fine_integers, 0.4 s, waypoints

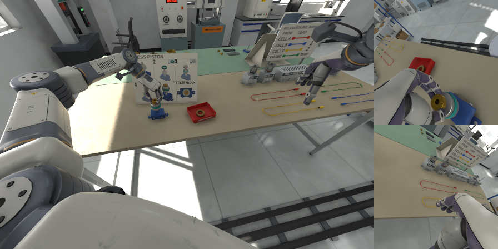R 593 -196 1138, 0 0 -100, 100 0 0, 96, tips 15 -12 123, 21 106 124, 4 106 125, -13 107 122, -28 104 102. L 570 401 943, 1 2 -100, -9 100 2, 23, tips 15 -28 124, 24 -66 125, 7 -66 125, -10 -43 56, -22 -42 51. Head 22 49. Camera 122 29 1372, 61 25 -75, 37 -93 0
59312,-19594,113786,22209,22214,-3,9600,1495,-1202,12307,2111,10564,12424,395,10632,12533,-1254,10667,12163,-2814,10435,10223,56979,40139,94345,-1347,31299,255,2348,1506,-2760,12392,2447,-6578,12493,652,-6639,12526,-982,-4324,5591,-2185,-4188,5068,3829,8516

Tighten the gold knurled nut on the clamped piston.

59312,-19523,113783,22226,22207,-1,9600,1492,-1200,12307,2112,10562,12425,393,10631,12533,-1256,10666,12164,-2815,10434,10224,56973,40145,94345,10610,29612,24,2791,1505,-2447,12395,2433,-6840,12506,652,-6906,12542,-992,-4347,5579,-2150,-4190,5061,3829,8516
